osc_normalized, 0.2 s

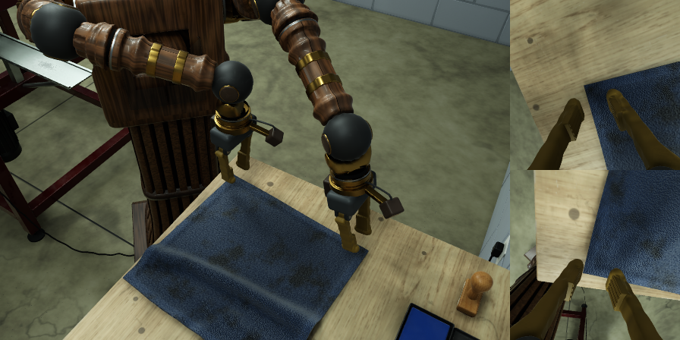R 448 114 945, 0 0 -100, 64 -77 0, 30. L 659 290 947, 19 16 -97, 64 -77 0, 30. Camera 1077 12 1596, -68 15 -72, 22 97 0

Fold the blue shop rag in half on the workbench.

[-0.008, -0.004, -0.118, 0.000, 0.000, 0.000, 0.39, 0.006, 0.000, -0.119, 0.000, 0.000, 0.000, 0.39]
